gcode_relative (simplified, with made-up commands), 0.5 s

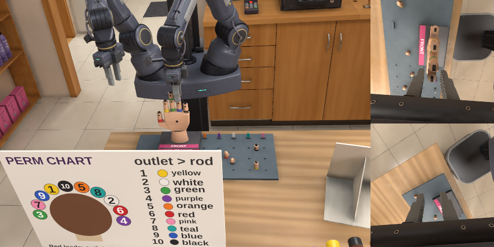R 371 -249 1092, 0 1 -100, -87 50 0, 29. L 412 -28 1029, 0 0 -100, -99 11 0, 29. Camera 1580 64 1737, -81 -5 -58, 0 100 -9

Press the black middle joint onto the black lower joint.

T1 G91 G1 X54.7 Y84.7 Z-27.0
T2 G91 G1 X24.9 Y72.1 Z39.3 A0.1 B0.0 C-16.3 S28.5
